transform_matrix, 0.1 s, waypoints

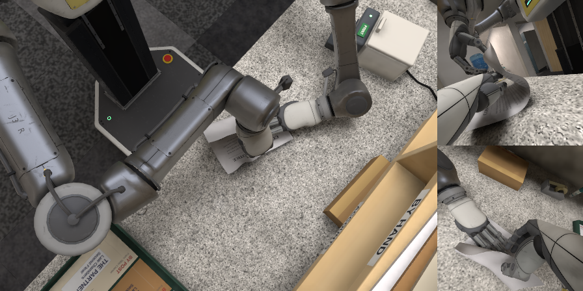R 513 -11 122, -51 18 -84, 79 -29 -54, 30, tips 15 28 134, 25 73 135, 6 74 135, -11 74 131. L 527 74 -5, -42 -33 -84, 34 81 -48, 39, tips 30 -105 101, 29 -155 105, 5 -165 110, -19 -156 105. Camera 623 -233 953, -15 17 -97, 75 66 -1
right matrix: 0.339 0.789 -0.512 0.513 0.941 -0.286 0.182 -0.011 -0.003 -0.543 -0.839 0.122; gripper: 0.030; thumb: 0.015 0.028 0.134; index: 0.025 0.073 0.135; middle: 0.006 0.074 0.135; ring: -0.011 0.074 0.131
left matrix: -0.840 0.342 -0.422 0.527 0.493 0.805 -0.329 0.074 0.227 -0.484 -0.845 -0.005; gripper: 0.039; thumb: 0.030 -0.105 0.101; index: 0.029 -0.155 0.105; middle: 0.005 -0.165 0.110; ring: -0.019 -0.156 0.105

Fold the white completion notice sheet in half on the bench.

right matrix: 0.339 0.789 -0.512 0.513 0.941 -0.286 0.182 -0.011 -0.003 -0.543 -0.840 0.123; gripper: 0.024; thumb: 0.015 0.031 0.134; index: 0.025 0.069 0.135; middle: 0.006 0.070 0.135; ring: -0.011 0.072 0.131
left matrix: -0.840 0.342 -0.422 0.526 0.493 0.806 -0.329 0.074 0.227 -0.484 -0.845 -0.005; gripper: 0.038; thumb: 0.031 -0.106 0.100; index: 0.029 -0.155 0.104
